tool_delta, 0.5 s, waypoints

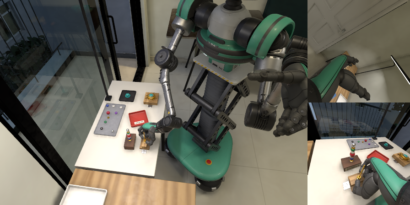R -85 880 573, -32 91 -27, -65 0 76, 13, tips 17 27 106, 17 67 107, 7 43 74, -10 40 66, -22 39 59. L 215 300 283, -93 -6 -36, -32 -31 89, 96, tips 15 12 123, 21 -106 124, 4 -106 125, -13 -107 122, -28 -104 102. Camera 912, -3 72 69, 100 4 0

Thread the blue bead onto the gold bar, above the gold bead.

R512506447500500500501t500500500i500500500m500500500r500500500l500500499 L500500500
